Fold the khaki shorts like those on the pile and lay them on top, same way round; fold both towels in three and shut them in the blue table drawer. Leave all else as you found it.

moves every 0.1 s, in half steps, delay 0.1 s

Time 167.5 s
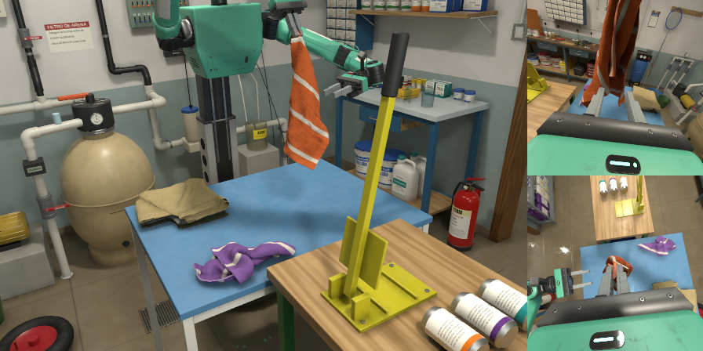C524 R524535593527585455414500449007e418478641 L548584609417517447446500584040e586575732

L498498502
hold
hold
hold
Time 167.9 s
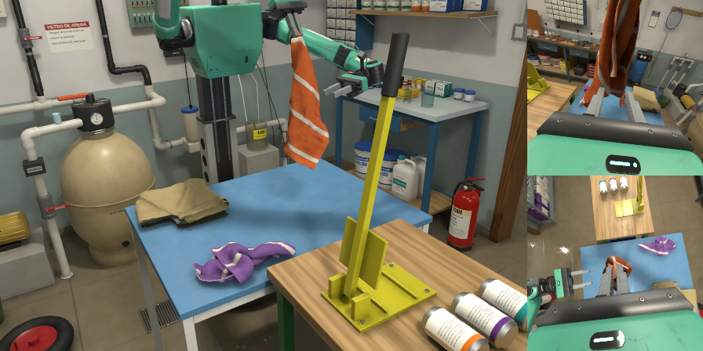C524 R524535593527585455414500449007e418478641 L549584609417517446446500584040e586575732

hold
hold
hold
hold
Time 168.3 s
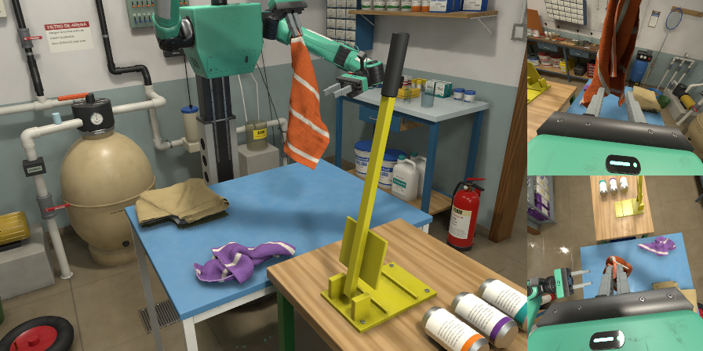C524 R524535593527585455414500449007e418478641 L549584609417517446446500584040e586575732

hold
hold
hold
hold
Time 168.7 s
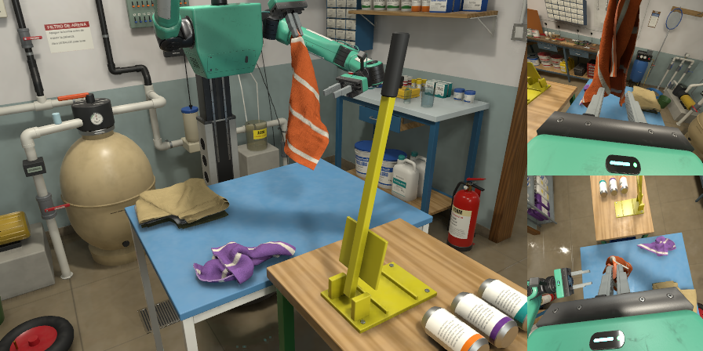C524 R524535593527585455414500449007e418478641 L549584609417517446446500584040e586575732

hold
hold
hold
hold
hold
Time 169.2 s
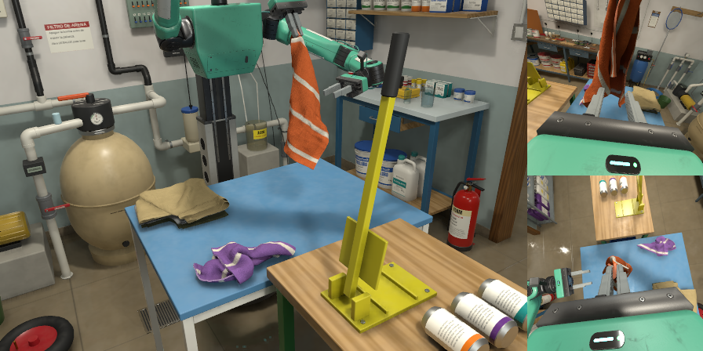C524 R524535593527585455414500449007e418478641 L549584609417517446446500584040e586575732

L492496502498494500500
L486492501496486503496
L482490500495478503500
L479486498495472505497
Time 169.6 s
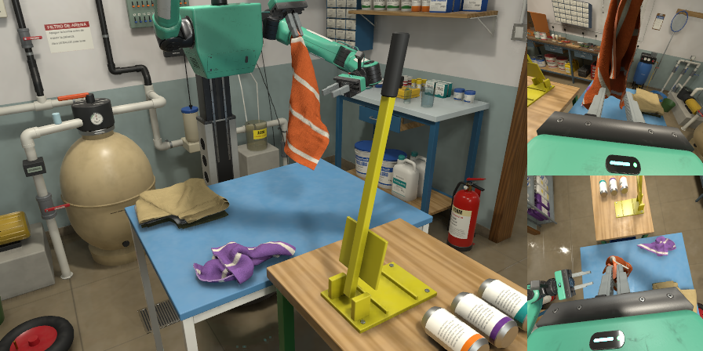C524 R524535593527585455414500449007e418478641 L547583608423515439438501578036e588577736

L476486495495470505500
L480490492493472506500
L480492490493472506500e500510512
L481494486495474505500
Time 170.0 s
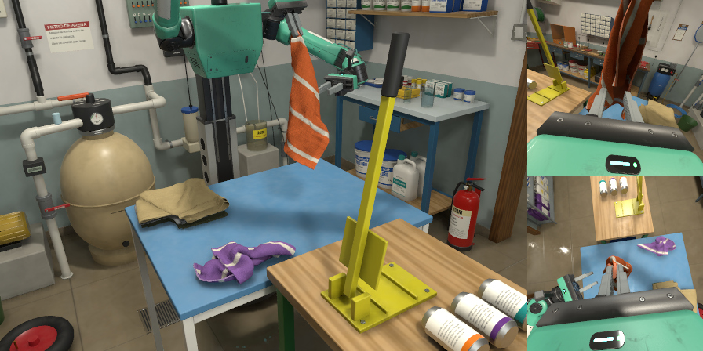C524 R524535593527585455414500449007e418478641 L543582607435510425424500565033e589579741

L478494482496484503500
L473498479498494500497
L474498475500500500500
L478500474
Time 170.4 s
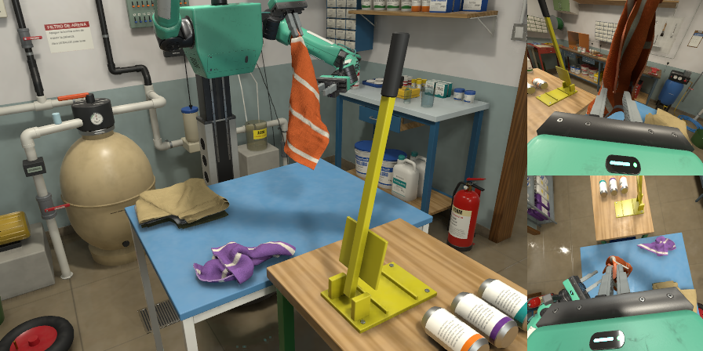C524 R524535593527585455414500449007e418478641 L539581603443507418418500557030e588580741

L485500478
L489500486
L495500495
hold
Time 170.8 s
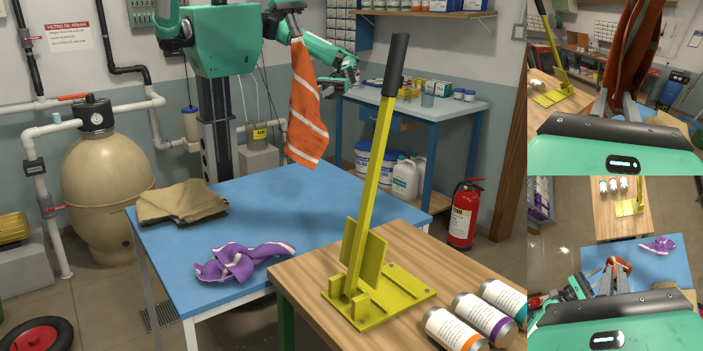C524 R524535593527585455414500449007e418478641 L536582598442507419419500558030e585580735

hold
hold
L496498501
hold
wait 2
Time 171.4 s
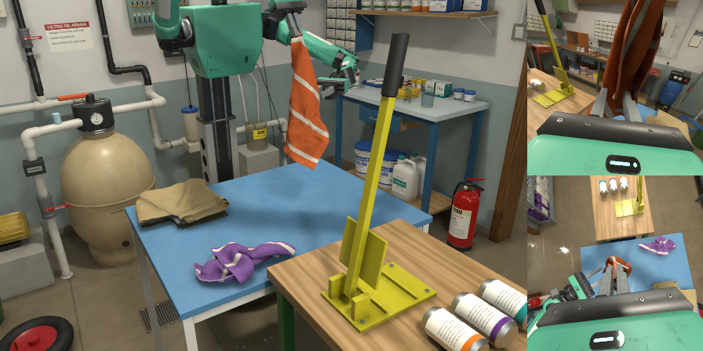C524 R524535593527585455414500449007e418478641 L536582598442507419418500558030e585581735

L495498497
L492500491
L490500490
L492500489
L495500495
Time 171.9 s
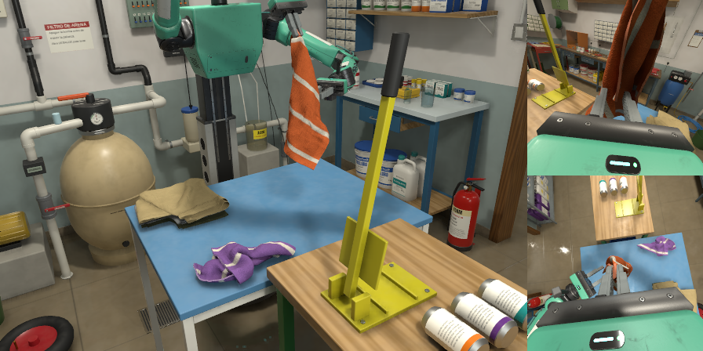C524 R524535593527585455414500449007e418478641 L535582596442507419419500558030e584581733

hold
hold
hold
hold
hold
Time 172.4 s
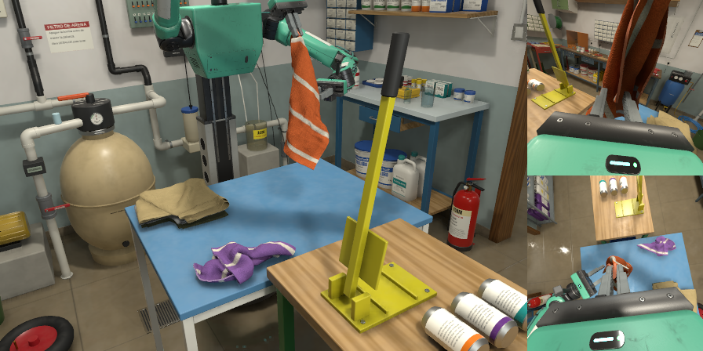C524 R524535593527585455414500449007e418478641 L535583595442507419418500558030e583581733

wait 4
L496498501500500500490
hold
hold
hold
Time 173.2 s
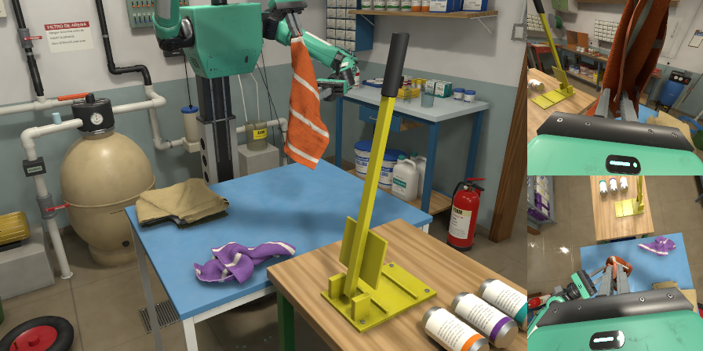C524 R524535593527585455414500449007e418478641 L535583595442507419418500558020e583581732

L498496502500500500490
hold
L498496502500500500495
L496498503500500500495
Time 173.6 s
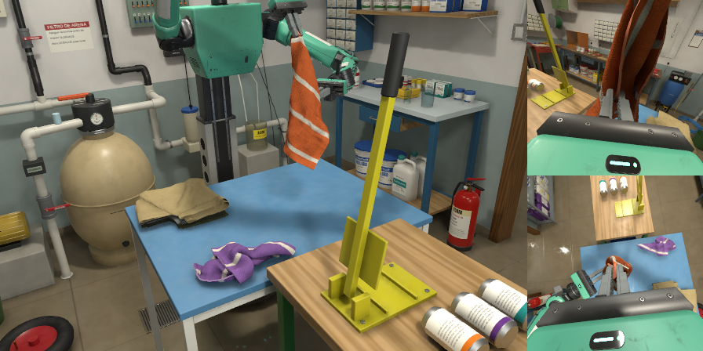C524 R524535593527585455414500449007e418478641 L535582595442507419419500558003e583581732

hold
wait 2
L498498502500500498490
hold
hold
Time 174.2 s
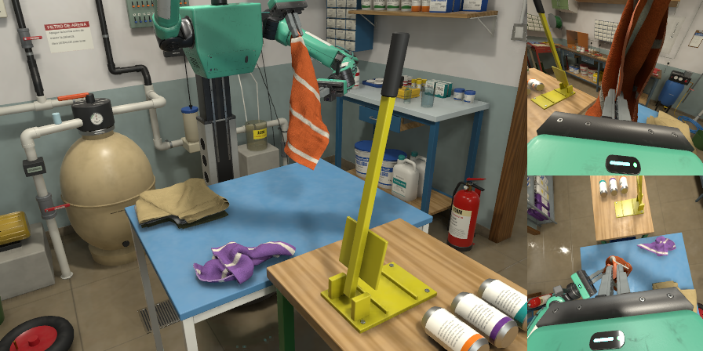C524 R524535593527585455414500449007e418478641 L535583595442507419418500558003e583581733

hold
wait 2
R494500501498500498500 L503496505504502497500e507482494
R494504501495500497500 L513496512509504492500
R492506500493502497500 L522492518514506487500
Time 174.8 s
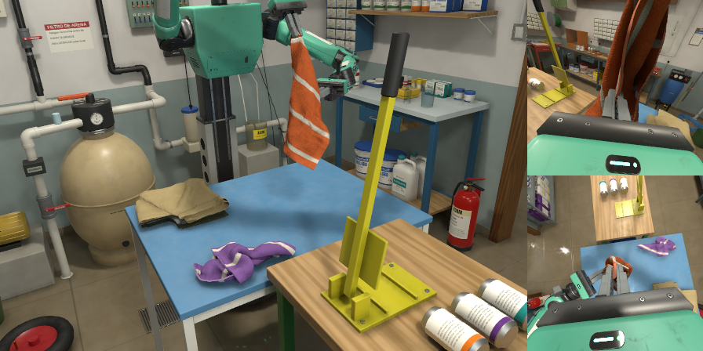C524 R524536593528584454414500448007e418478641 L536583596442510419419500559003e584580733

R492508502493502495500 L527490521518508486500
R490510502493502495500 L529490523519510484500
R490510500491502496500 L527490523521510483500
R489510498491500496500 L527488521521510483500
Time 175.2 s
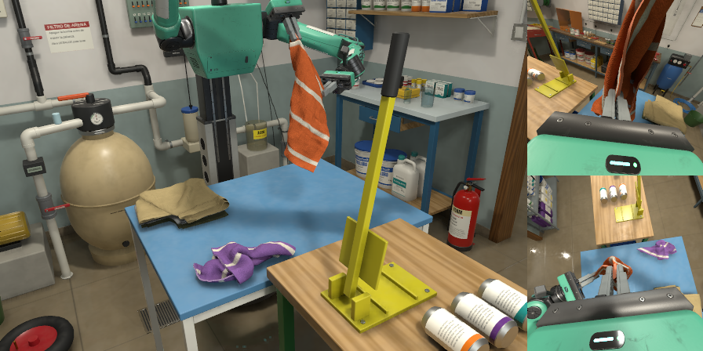C524 R523538592530581450414500449007e416477641 L542581600439526425423501563003e590567734

R492510500491500496500 L524486520519510484500e508442490
R490510500493502495500 L522484520519510484500
R490510500493502495500e496512491 L520482520519510482500
R490512500491502496500e493520485 L522482520519508482500
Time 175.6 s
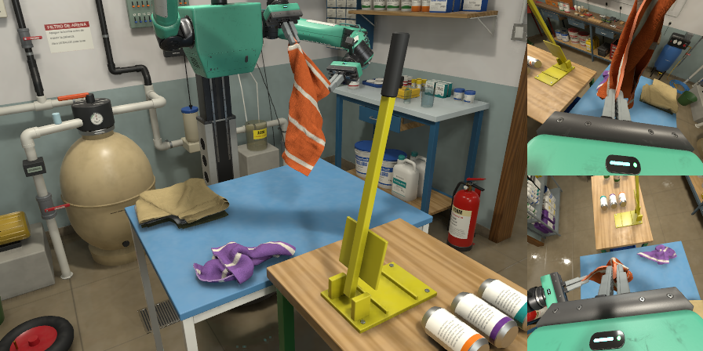C524 R522541592532577445413500450007e414475642 L548579604438543435428500569003e593555734

R491512498491502496500e495518485 L522480518519508482500
R492510500493500495500e495514487 L520476518518510480500
R490510500493500495500e493516487 L520474518516510480500
R490510500491502496500e495518485 L518472517516510480500
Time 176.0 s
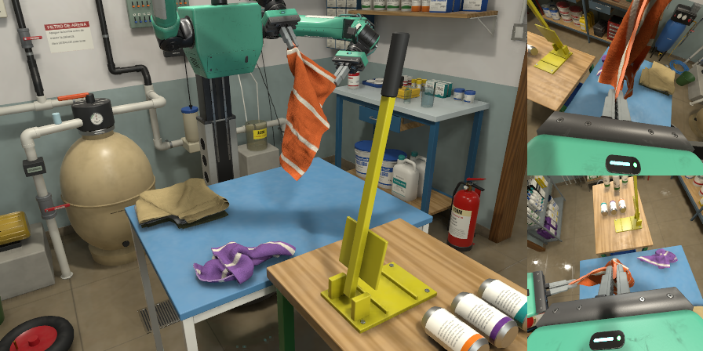C524 R520544591535572440413500450007e411478639 L554574608442562447433501574003e593542731

R492510500491502496500e497518484 L515470515518510480500
R492510500491502496500 L511468512519510482500
R490510500493502495500 L506470511517510482500
R490510500493500495500 L504470509514508481500
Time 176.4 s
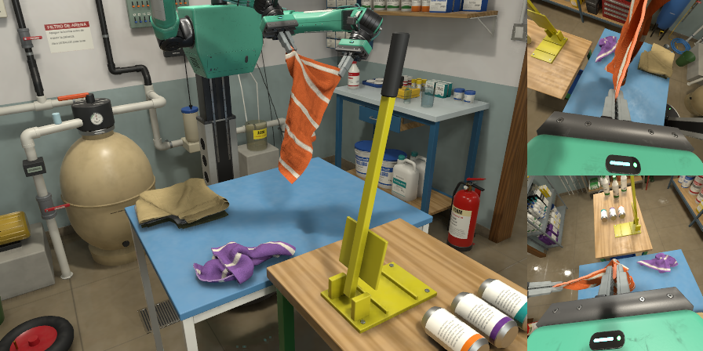C524 R519546591536567435413500451007e410480637 L557568610448575460439500579003e591532727

R492510500491500496500e495520485 L502468508514508479500
R490510500491502496500e494528481 L500468508514510477500
R492510500491502496500e496526482 L497466507514510479500
R492510500491502496500 L499468506514510479500
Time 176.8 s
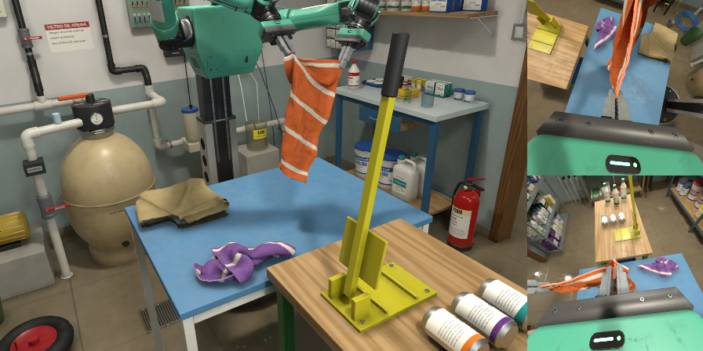C524 R518549591538562431413500451007e408483634 L558562612458586471444501583003e586523721

R492510500491502494500 L499466506514510479500
R492512502493500495500 L500464508514510479500
R492510500493500495500 L498464509514508479500e460460465
R492506500493502497500 L497470507511506483500
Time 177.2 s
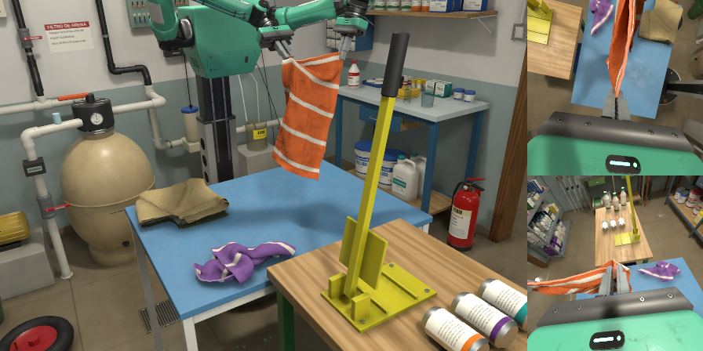C524 R517551590540557428412500452007e407485633 L558556613469593481449500586003e582517717

R494504501495502497500 L497478505508506488500
R496502503
R498500502
L500498502
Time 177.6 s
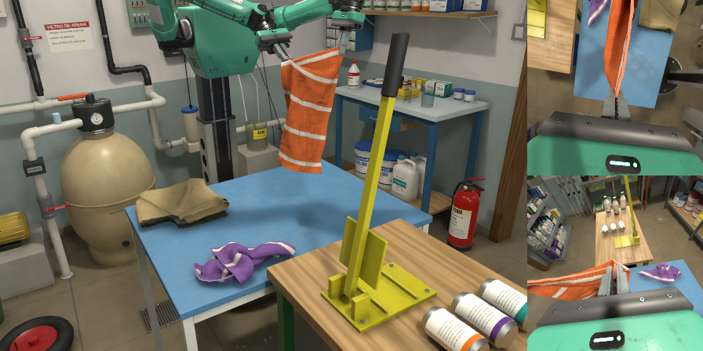C524 R516553590540554427412501452007e407486632 L558552613476596487452500588003e577512714

hold
hold
L497498505500500498500
hold
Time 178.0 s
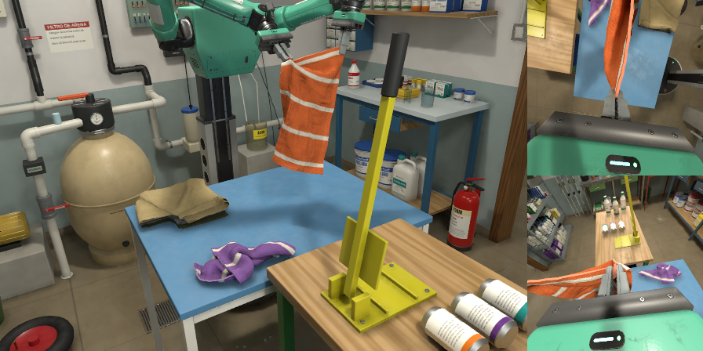C524 R516553590540554427412501452007e407486632 L558552613476596487452500588003e577512714

hold
hold
hold
hold
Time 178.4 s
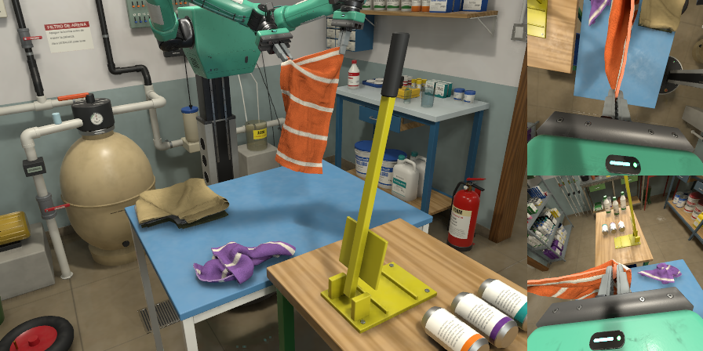C524 R516553590540554427412501452007e407486632 L558552613476596487452500588003e577512714

hold
hold
hold
hold
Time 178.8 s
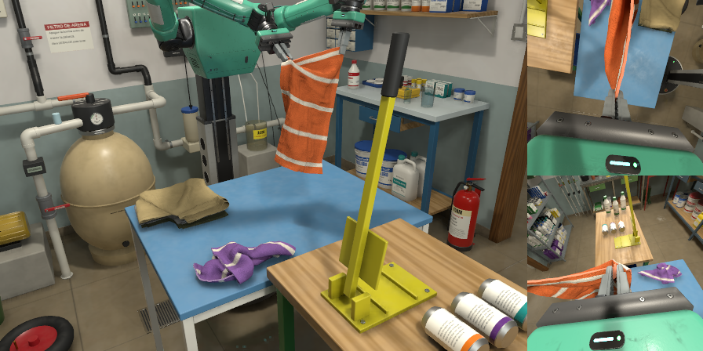C524 R516553590540554427412501452007e407486632 L558552613476596487452500588003e577512714

hold
hold
hold
hold
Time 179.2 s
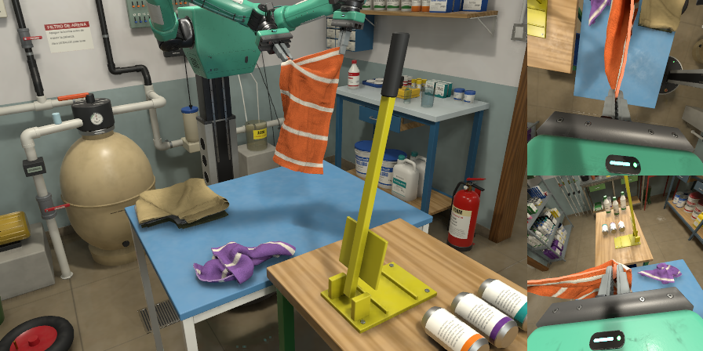C524 R516553590540554427412501452007e407486632 L558552613476596487452500588003e577512714

hold
hold
hold
hold
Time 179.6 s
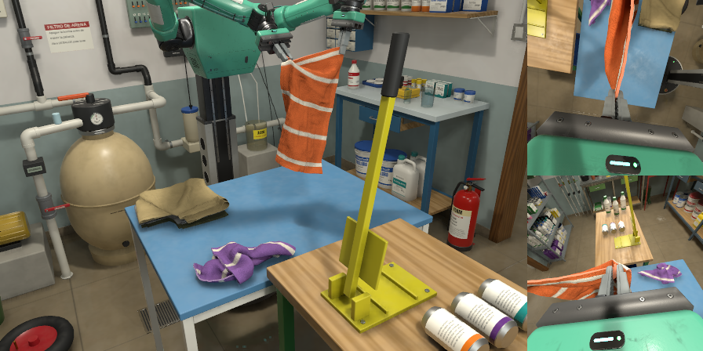C524 R516553590540554427412501452007e407486632 L558552613476596487452500588003e577512714

hold
hold
hold
hold
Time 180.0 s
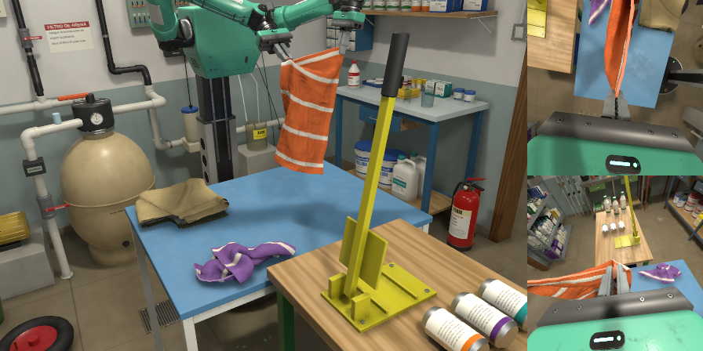C524 R516553590540554427412501452007e407486632 L558552613476596487452500588003e577512714

hold
hold
hold
hold
hold
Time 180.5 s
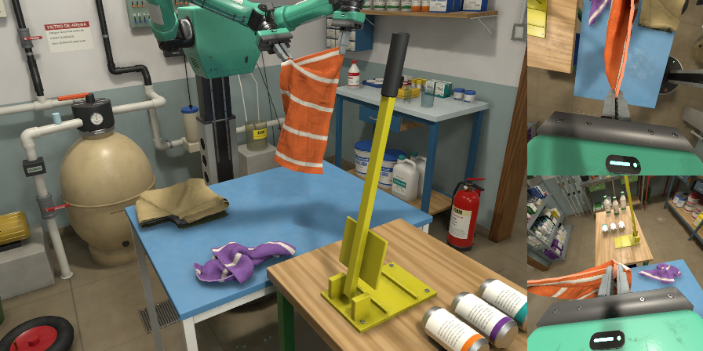C524 R516553590540554427412501452007e407486632 L558552613476596487452500588003e577512714

hold
hold
R498498500498494498500
R498498500495488497500
R498498500494482493500
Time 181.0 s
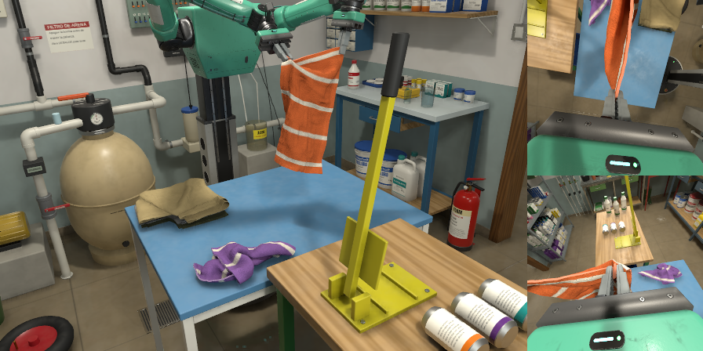C524 R516553590542554427413501451007e406486632 L558552613476596487452500588003e577512714

R496498501494478491500e466518484
R498498500494476491500
R498500500494474491500e458542476
R498500500494474491500e451560469
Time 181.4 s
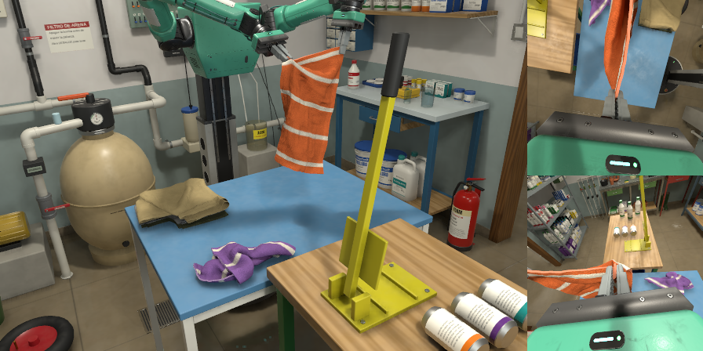C524 R516553589555549432422503438007e399489629 L558552613476596487452500588003e577512714

R498498498494476489500
R500498500494476489500 L498498502
R500498502494474491500e462550483 L501498504
R499496504494474491500
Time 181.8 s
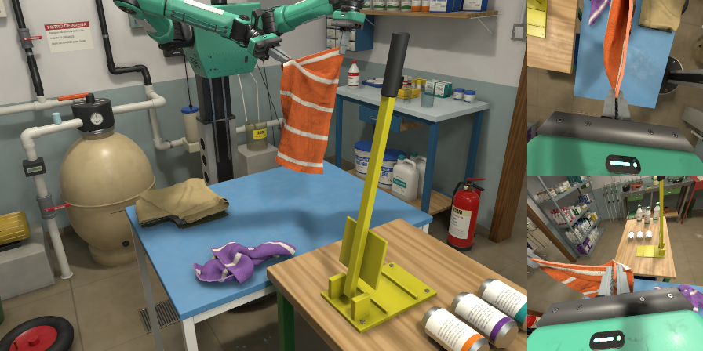C524 R517553589572541444436505423007e387502624 L558553613476596487452500588003e577512714

R496498503494474489500e460562484
R498498502494474489500e464568483
R498498500494474491500e467566486
R496498501494474491500
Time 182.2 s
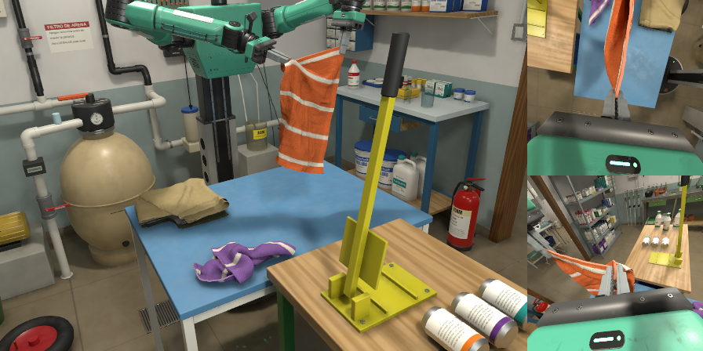C524 R517553589584533457453506412007e378515621 L558552613476596487452500588003e577512714

R496498503494474489500
R499498504494476489500e485542495 L501498506
R497498505492476491500
R497498505492474491500
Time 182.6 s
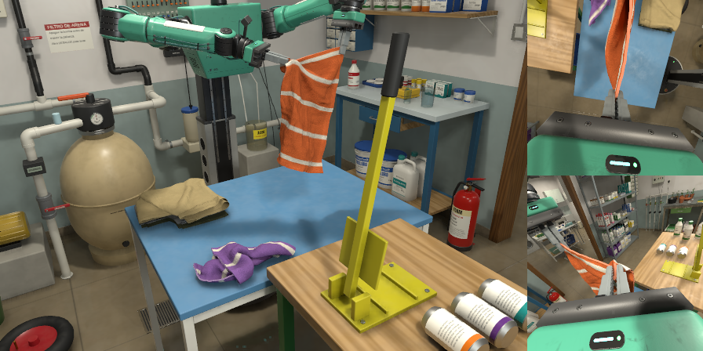C524 R516553589592526470468505405007e374521620 L558552613476596487452500588003e577512714

R497498505494474489500
R497498505494474489500e506500499
R496498503494476491500 L501498504
R498494502494482493500
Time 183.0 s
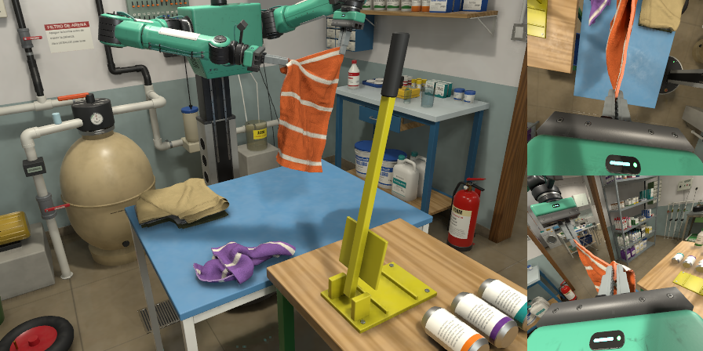C524 R516553589598517489489502401007e373523620 L558553613476596487452500588003e577512714

R497498505497486496500
R497498505498492498500
hold
R499498504500500500500
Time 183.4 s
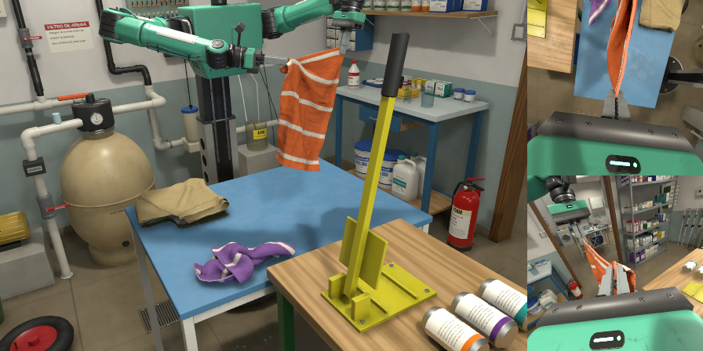C524 R515553589599514497497500400007e374521620 L558553613476596487452500588003e577512714

hold
hold
R498500502
hold
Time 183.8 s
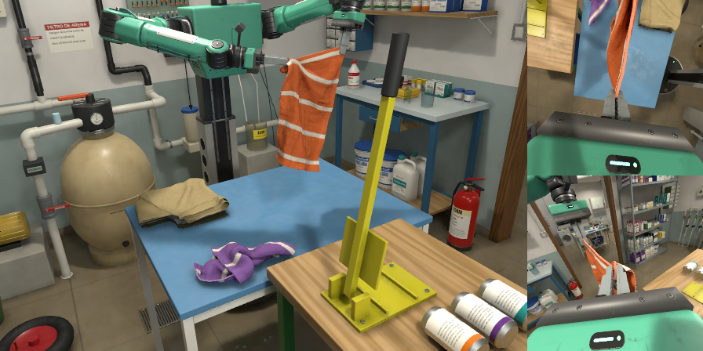C524 R515553590599514498497500400007e374521620 L558553613476596487452500588003e577512714

hold
hold
hold
hold
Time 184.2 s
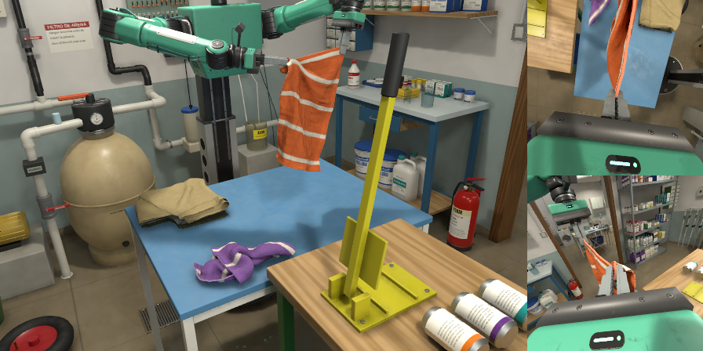C524 R515553590599514497497500400007e374521620 L558553613476596487452500588003e577512714

hold
hold
hold
hold
